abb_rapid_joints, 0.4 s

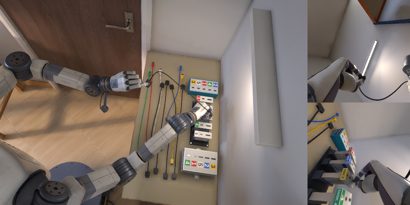R joints 36 18 16 72 -3 -46 -43, 715 -546 931, 30 -68 -67, 95 20 22, 0, tips 9 40 124, 19 56 127, 6 45 63, -10 43 56, -22 41 51. L joints 80 6 -93 81 -81 -32 129, 594 -254 1169, 67 -73 -13, 26 40 -88, 0, tips 17 -38 124, 17 -56 126, 7 -45 63, -10 -43 56, -22 -41 51. Torso joints 702. Base. Camera 207 -480 2000, 37 17 -91, 50 -86 4
T_ROB_R: MoveAbsJ [35.8,17.7,15.8,72.4,-2.5,-46.0,-43.2], vmax, fine, tool0;
T_ROB_R: g_MoveTo 0.0;
T_ROB_R: Set_thumb [9.3,40.0,124.3];
T_ROB_R: Set_index [18.6,56.0,126.8];
T_ROB_R: Set_middle [6.5,44.6,62.6];
T_ROB_R: Set_ring [-9.9,43.0,55.9];
T_ROB_R: Set_little [-22.2,41.4,50.7];
T_ROB_L: MoveAbsJ [79.7,6.2,-92.5,81.5,-81.2,-32.0,129.4], vmax, fine, tool0;
T_ROB_L: g_MoveTo 0.0;
T_ROB_L: Set_thumb [16.7,-37.8,124.3];
T_ROB_L: Set_index [17.2,-55.6,125.9];
T_ROB_L: Set_middle [6.6,-45.2,62.8];
T_ROB_L: Set_ring [-10.0,-43.5,55.8];
T_ROB_L: Set_little [-21.7,-41.4,51.2];
Set_torso [701.8];
Set_base [0.0,0.0,0.0];

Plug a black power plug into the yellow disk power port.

T_ROB_R: MoveAbsJ [35.7,17.8,15.8,71.8,-2.4,-45.6,-43.2], vmax, fine, tool0;
T_ROB_R: Set_thumb [16.8,55.8,119.3];
T_ROB_R: Set_index [19.5,36.6,118.9];
T_ROB_R: Set_middle [6.5,44.6,62.5];
T_ROB_R: Set_ring [-10.0,43.1,55.7];
T_ROB_R: Set_little [-21.9,41.5,50.7];
T_ROB_L: MoveAbsJ [79.7,6.1,-92.5,81.3,-81.2,-32.0,129.5], vmax, fine, tool0;
T_ROB_L: Set_thumb [20.2,-59.9,115.3];
T_ROB_L: Set_index [20.5,-32.2,115.3];
T_ROB_L: Set_middle [6.6,-45.2,62.7];
T_ROB_L: Set_ring [-10.2,-43.7,55.5];
T_ROB_L: Set_little [-21.3,-41.4,51.2];
Set_base [-0.1,0.0,0.0];
